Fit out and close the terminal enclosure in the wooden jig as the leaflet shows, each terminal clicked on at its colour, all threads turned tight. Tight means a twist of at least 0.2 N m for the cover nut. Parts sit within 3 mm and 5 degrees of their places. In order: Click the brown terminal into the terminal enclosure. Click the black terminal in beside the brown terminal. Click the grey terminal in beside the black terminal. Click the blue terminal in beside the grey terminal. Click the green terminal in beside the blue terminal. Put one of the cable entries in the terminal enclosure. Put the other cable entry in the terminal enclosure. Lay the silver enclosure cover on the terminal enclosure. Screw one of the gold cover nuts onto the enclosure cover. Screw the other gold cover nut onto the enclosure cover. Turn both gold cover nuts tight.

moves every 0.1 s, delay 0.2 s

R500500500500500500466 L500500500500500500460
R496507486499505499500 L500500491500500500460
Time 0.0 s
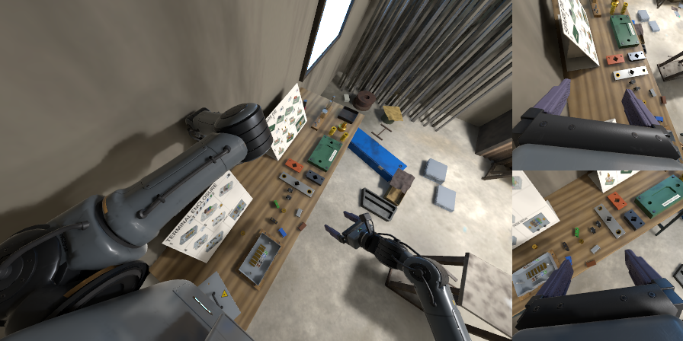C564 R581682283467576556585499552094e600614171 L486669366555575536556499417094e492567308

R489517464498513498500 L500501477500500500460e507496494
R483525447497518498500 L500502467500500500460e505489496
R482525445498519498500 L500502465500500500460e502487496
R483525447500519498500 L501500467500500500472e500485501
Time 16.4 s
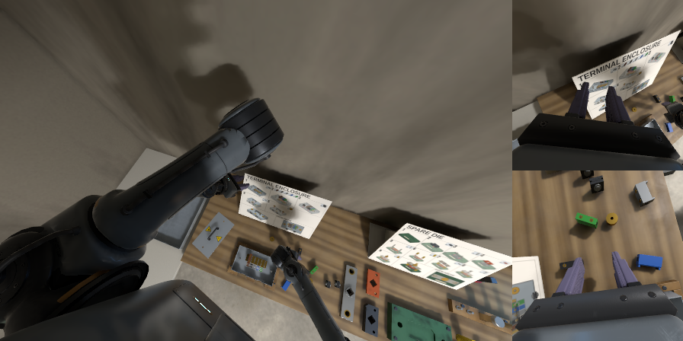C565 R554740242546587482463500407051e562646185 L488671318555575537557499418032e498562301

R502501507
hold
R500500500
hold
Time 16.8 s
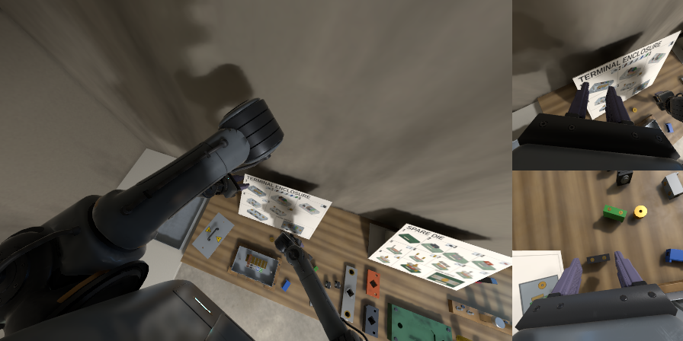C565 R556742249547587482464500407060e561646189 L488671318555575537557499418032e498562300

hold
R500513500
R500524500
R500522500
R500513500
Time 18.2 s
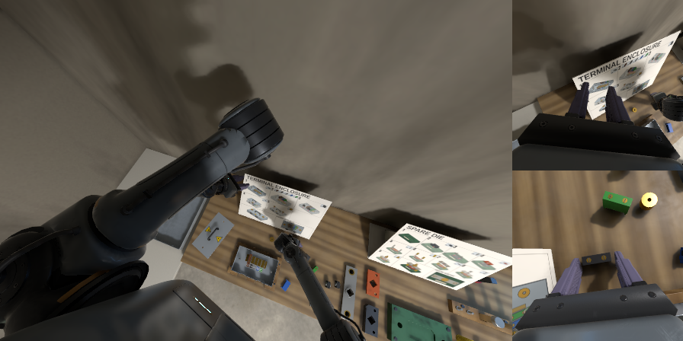C565 R556751249547587482464500407049e558646195 L488671318555575537557499418032e498562300

R500500500500500500490
R500500500500500500490
R500500500500500500490e502498505
Re505496511
Re505495514
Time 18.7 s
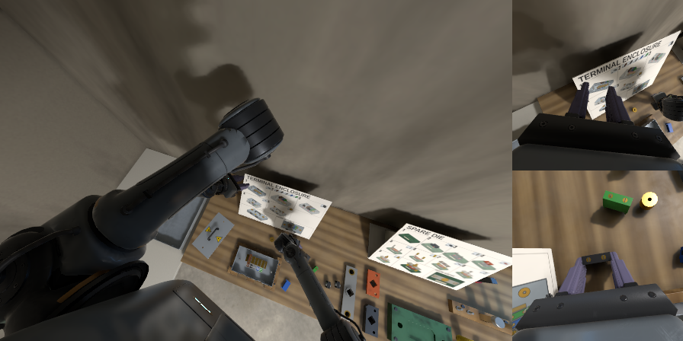C565 R556751249547587482464500407045e558646195 L488671318555575537557499418032e498562300

Re504495515
Re503494517
Re502493518
Re500493519
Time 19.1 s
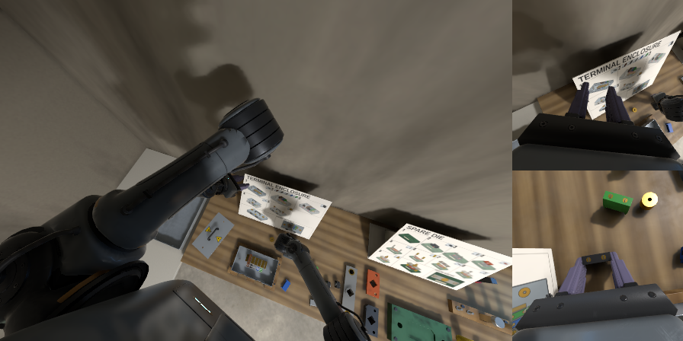C565 R556751249547587483464501407045e560643202 L488671318555575537557499418032e498562300

Re499492521
Re498492522
R499497499500501500500e501492517
R495484498503506501500e510496500
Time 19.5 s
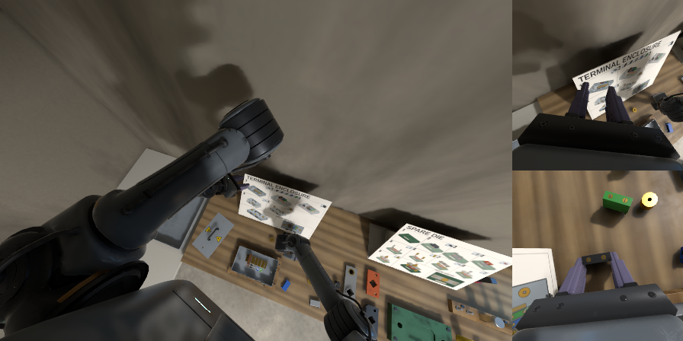C565 R556751249547587483464501407045e560640211 L488671318555575537557499418032e498562300

R489474498508514503500e517501482
R482480496515527505500
R473491496520538506500
R469495495521544508500
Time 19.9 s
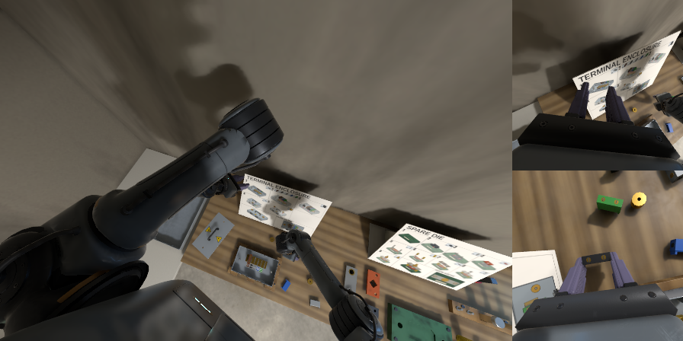C565 R554745249543589484455505411045e565639208 L488671318555575537557499418032e498562300

R469495495519545509500
R471495495516545510500
R470495496514546511500
R469495496511547512500e486508462
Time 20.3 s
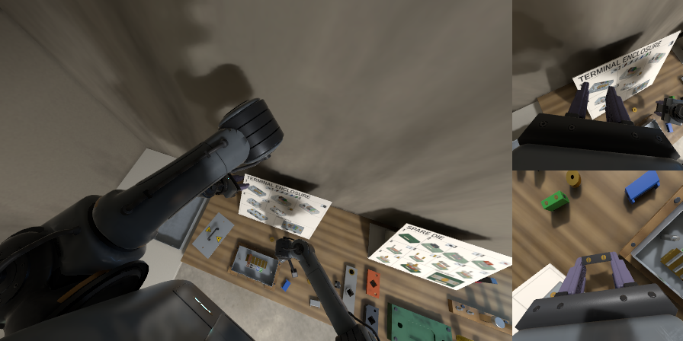C565 R540741246521597491407517466045e565645186 L488671318555575537557499418032e498562300

R469494495509546513500
R470494495506546513500
R470494494503547515500
R468494496501546516500
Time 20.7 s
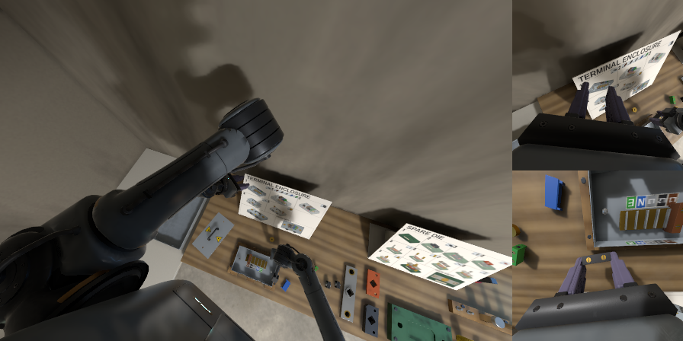C565 R528739245501600498404501529045e559648174 L488671318555575537557499418032e498562300

R469493496498546516500e457501473
R469493496495545517500e452499479
R470493496493544518500e445496483
R470494495491542519500e441494490
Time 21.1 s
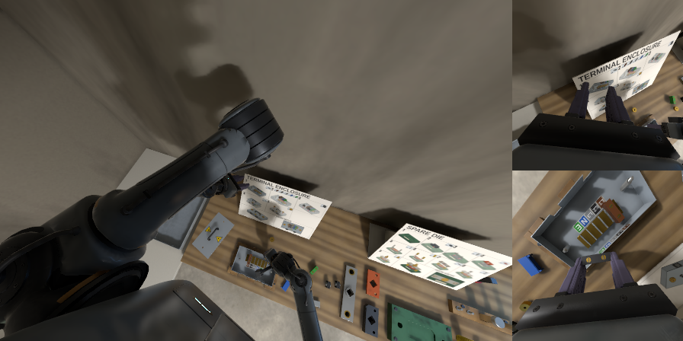C565 R513736242476597507457483588045e536649158 L488671318555575537557499418032e498562300

R472497495490539518500e446492497
R478504496491530515500e461493504
R485512498493519510500
R494522500496509505500
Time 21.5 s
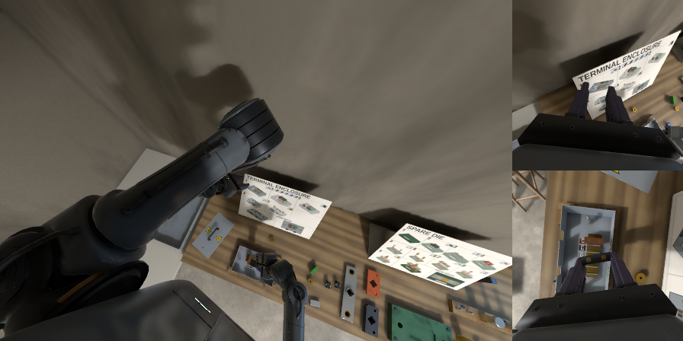C565 R500734240457589515520493598045e514646155 L488671318555575537557499418032e498562300

R499526500499503502500
R501516500
hold
hold
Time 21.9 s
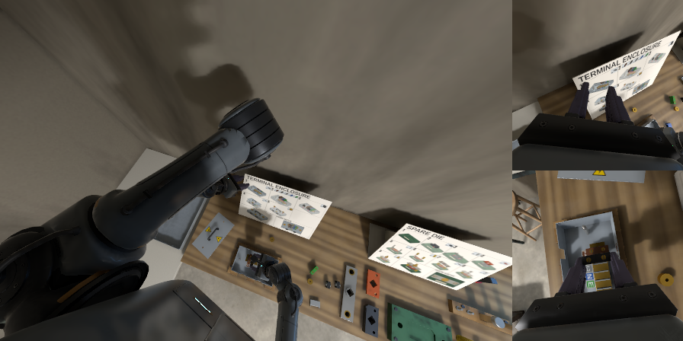C565 R498742240452586516533500595045e514647159 L488671318555575537557499418032e498562300

hold
R500501500
R499506500
R499511500
R500511501
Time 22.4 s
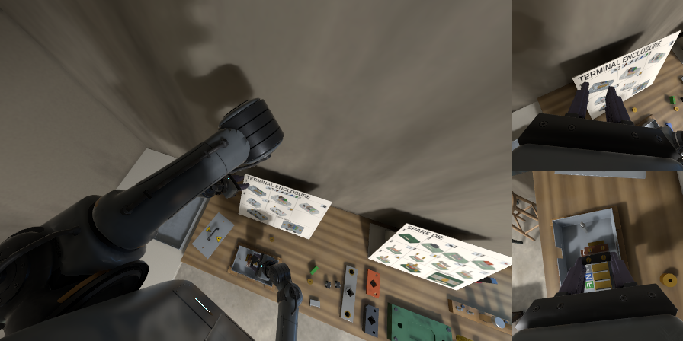C565 R498744240453586516532500595045e515647160 L488671318555575537557499418032e498562300

R500509500
R500507500
R500506500
R500505500
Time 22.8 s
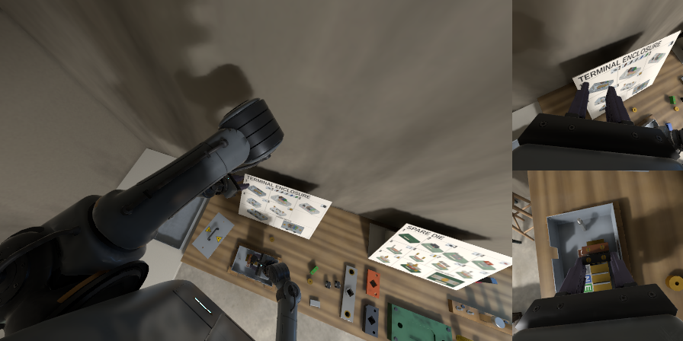C565 R497748240452586516532500595045e516648161 L488671318555575537557499418032e498562300

R500504500
R500503500
R500504500
R500506500
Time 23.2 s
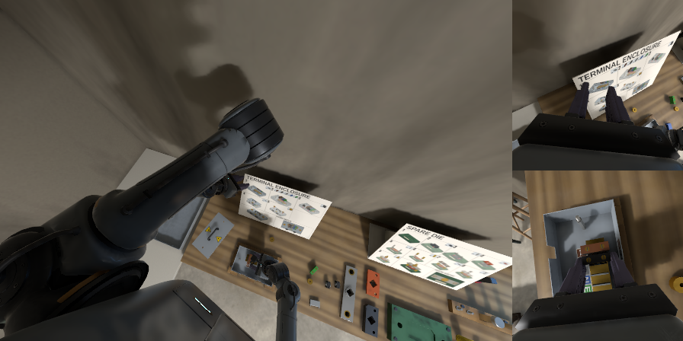C565 R498750240452586516532500595045e517648162 L488671318555575537557499418032e498562300

hold
R499502500
R500499500
R500498500
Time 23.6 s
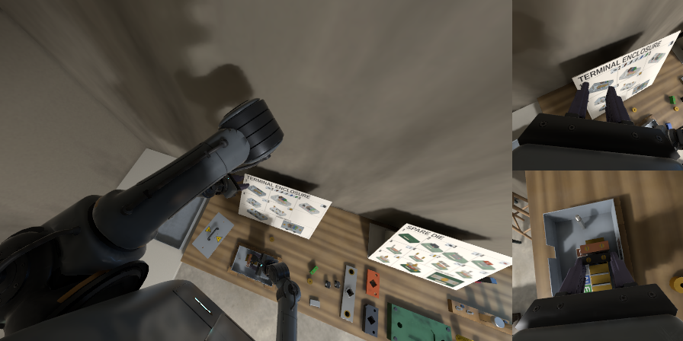C565 R498750240452586516532500595045e517648163 L488672318555575537557499418032e498562300

hold
hold
R500500500
hold
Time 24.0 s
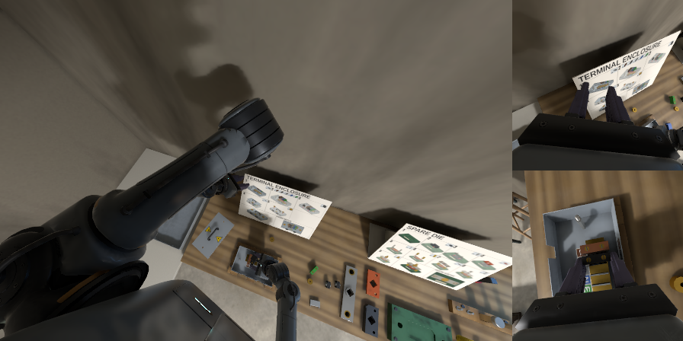C565 R498750240453587516532500595045e516648162 L488671318555575537557499418032e498562300

hold
hold
R500500500500500500510
R500500500500500500506
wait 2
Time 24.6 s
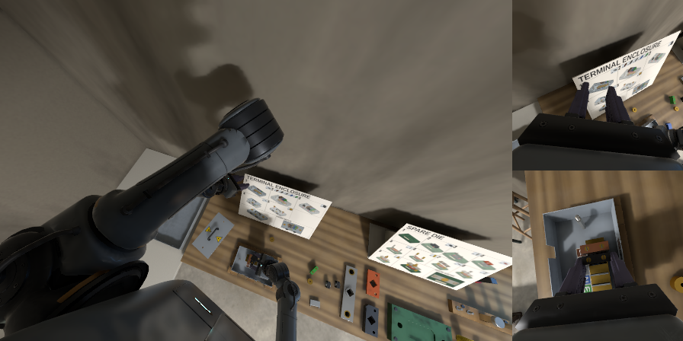C565 R498750240452586516532500595045e516648162 L488671318555575537557499418032e498562300

R500499501
R500487500
R500471500
R503469498501495498500
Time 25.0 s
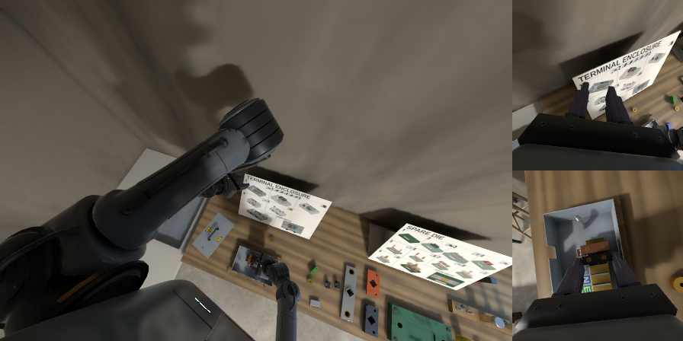C565 R498747240452586516532500595051e515648161 L488671318555575537557499418032e498562300

R506476496504488497500
R511485492506480496500
R515494490508473494500
R519499489509468494500
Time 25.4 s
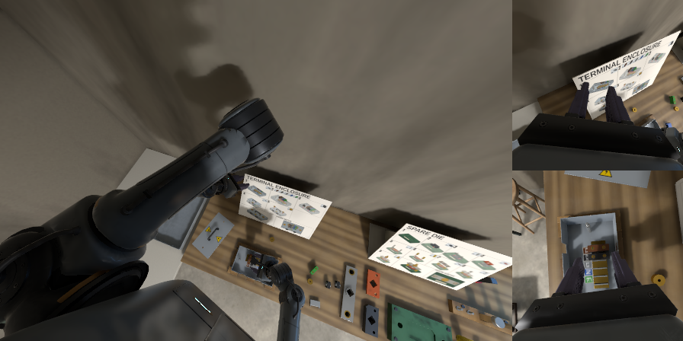C565 R500737238454588513516494599051e515647156 L488671318555575537557499418032e498562300

R519501487509466495500e535506502
R519501487509466496500
R520501487509466496500
R519500488509465498500
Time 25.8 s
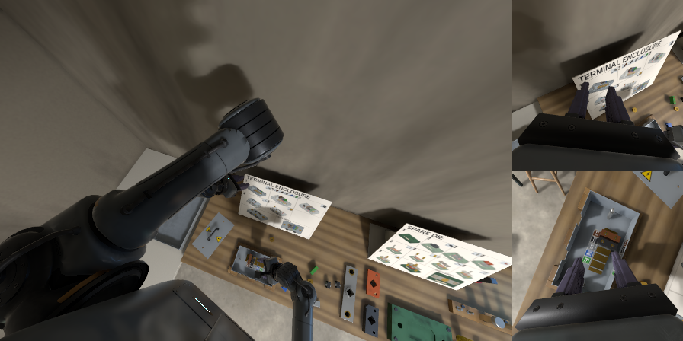C565 R507736233457590505472482594051e526648156 L488671318555575537557499418032e498562300

R519500488508465499500
R519501489508465499500
R519501488507465500500
R519500487507465501500
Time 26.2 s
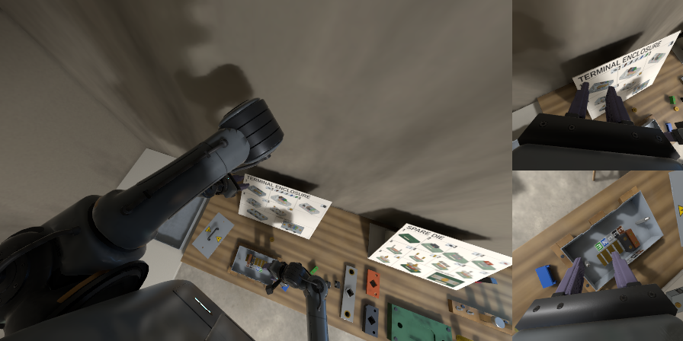C565 R517737228461592494424472558051e543649160 L488671318555575537557499418032e498562300

R519500488507466502500
R519501487506465503500
R519500488506465504500e528495513
R519500489506465505500e536491514
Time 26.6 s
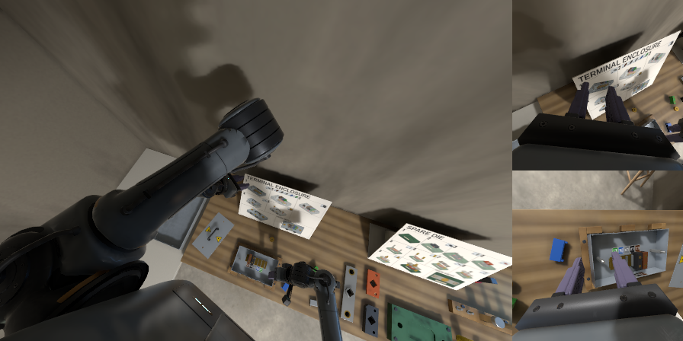C565 R525737222465592483407465508051e554648164 L488671318555575537557499418032e498562300

R519500488505466506500e541488517
R520500488505466507500e541485519
R520500487505466507500e538483520
R519499487504466508500e534483522
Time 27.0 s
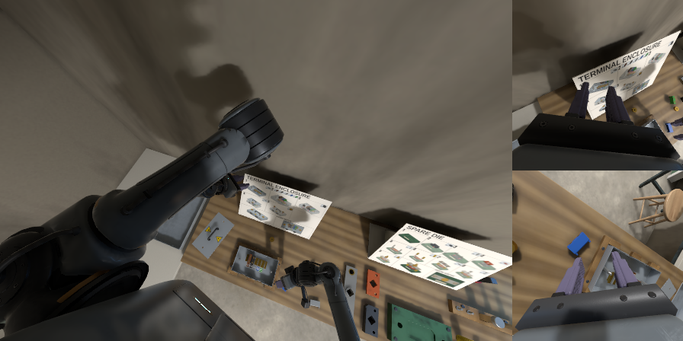C565 R534737217468591473420459457051e571643171 L488671318555575537557499418032e498562300

R519499488504466509500e530483524
R519500489503466511500e526482524
R519500488503466512500e523481525
R519499488503467512500e519483523
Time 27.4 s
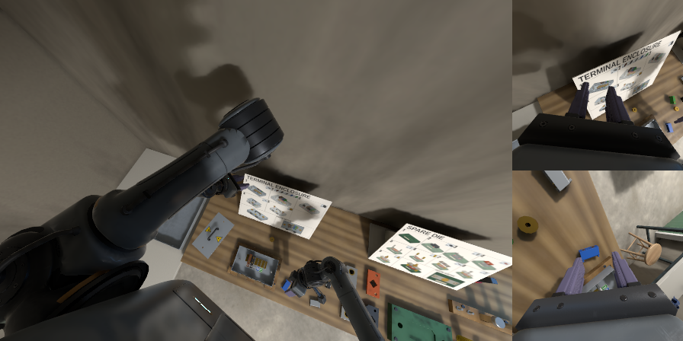C565 R541737212472589465453455424051e582637178 L488671318555575537557499418032e498562300

R519499488503467513500e515484522
R519499487502467514500e510487519
R519499488502468515500e507490518
R519500488501468515500e506490519
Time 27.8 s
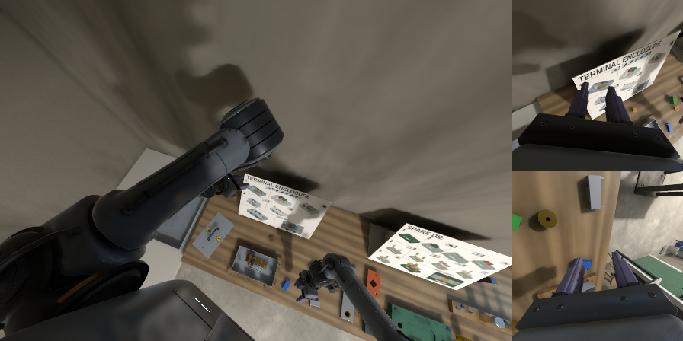C565 R551736206476585454512455411051e591628190 L488671318555575537557499418032e498562300

R519500488501468516500e504492517
R519499489501469517500e502494513
R519499488500469518500
R519499488500469519500
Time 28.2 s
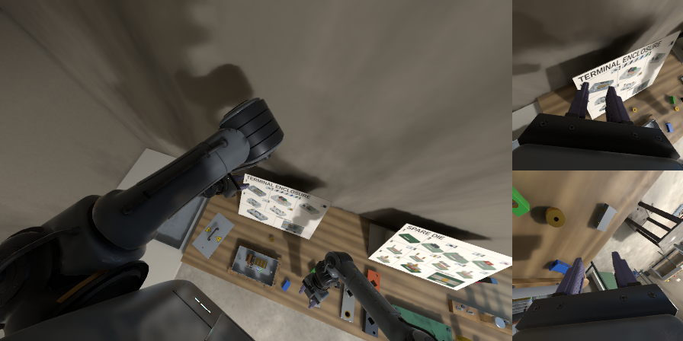C565 R558736202480581445556464425051e593625196 L488671318555575537557499418032e498562300

R519499488500470520500
R519501488499473519500
R516503491499476518500
R510510494500483513500
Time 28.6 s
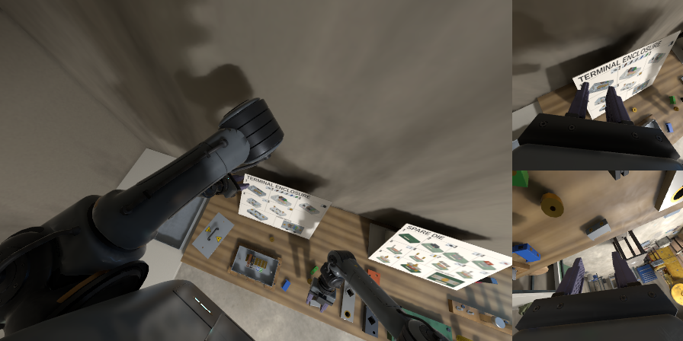C565 R567736196484576437590485460051e592624201 L488671318555575537557499418032e498562300

R505518497500492506500
R501515498500497502500
R500506500500499500500
hold
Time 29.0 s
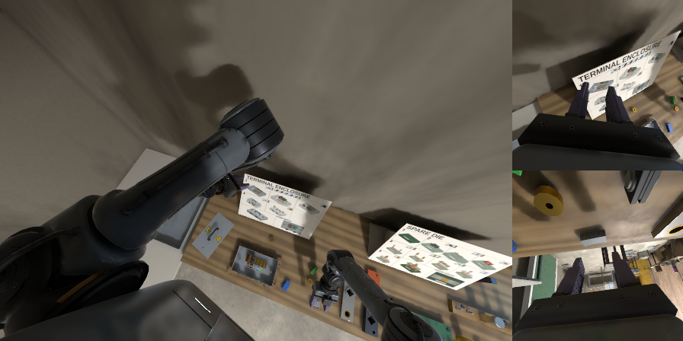C565 R571742194486573433598501480051e586627206 L487671318555575537557499418032e498562300

R500500500
hold
hold
R500512500500499500509
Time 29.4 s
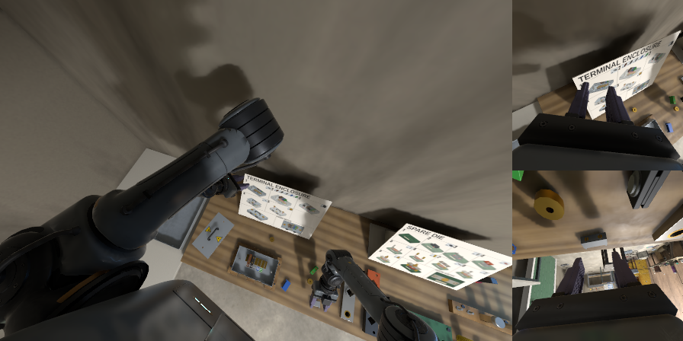C565 R571742194486573433598500480051e586627206 L488671318555575537557499418032e498562300

R499524500
R497522500501499500500
R500513500
hold
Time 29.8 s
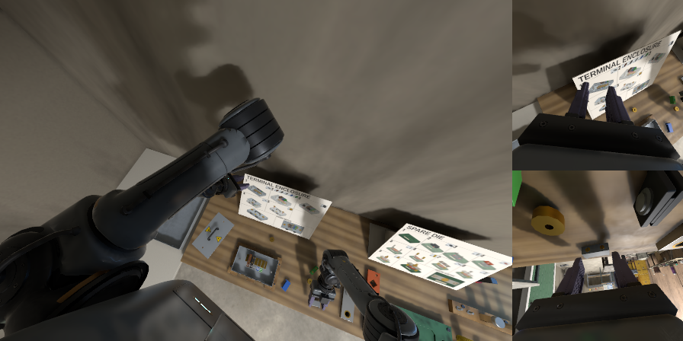C565 R570748194487573433598500481053e579631209 L487671318555575537557499418032e498562300

hold
hold
hold
R500501500
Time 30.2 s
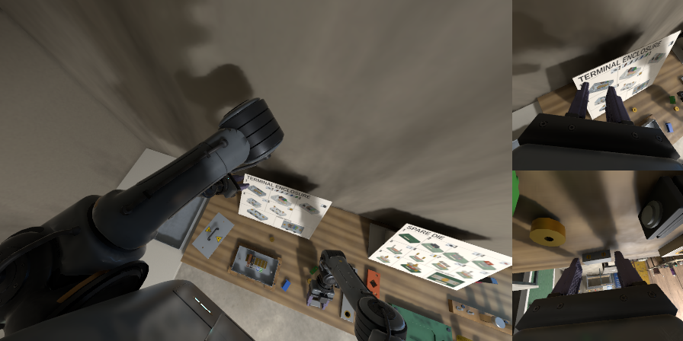C565 R571750194487573433598500481060e575633210 L488671318555575537557499418032e498562300

hold
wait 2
R500500500500500500460
R500500500500500500460
R500500500500500500460
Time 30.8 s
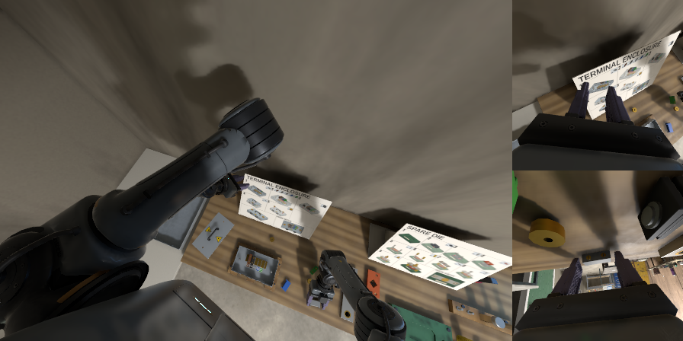C565 R571751194487573433598500481060e575633210 L488671318555575537557499418032e498562300

R500500500500500500460
R500500500500500500490
R500499500500500500490
R496493501501499502490
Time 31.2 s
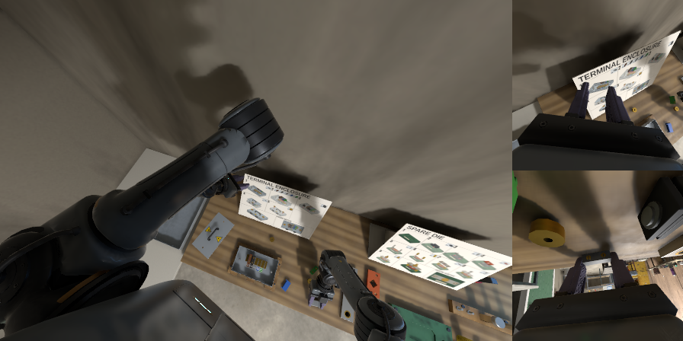C565 R571751194487573433598500481045e575633210 L488671318555575537557499418032e498562300

R492481505504497505500
R485474511508495510500
R471481520516490518500e533482476
R457491527522486524500e523489475
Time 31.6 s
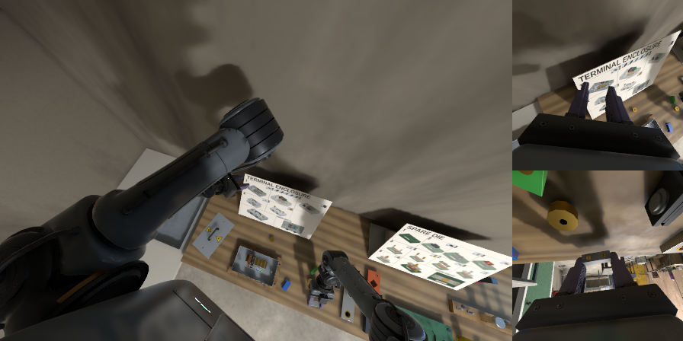C565 R567744196485577438599509486045e587627205 L488671318555575537557499418032e498562300

R452495529525483526500e517492478
R453494531528482524500
R453493531529482522500
R452493530530482521500
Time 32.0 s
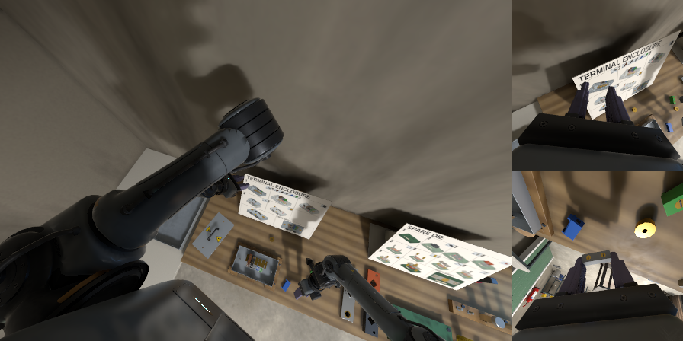C565 R548740209467586462588542520045e595623196 L488671318555575537557499418032e498562300

R452493530531482519500
R453493530533482517500
R453492531534482515500
R453491530534483513500e494506498
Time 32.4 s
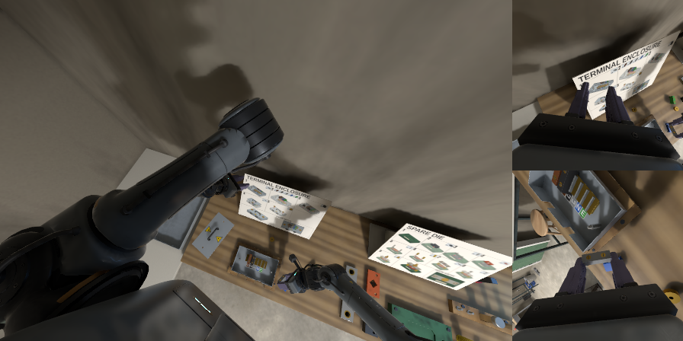C565 R529737220451586487567547558045e597622192 L488671318555575537557499418032e498562300

R454492530535484511500e491508501
R459495527533486509500
R468504520526490506500
R479513514518493504500
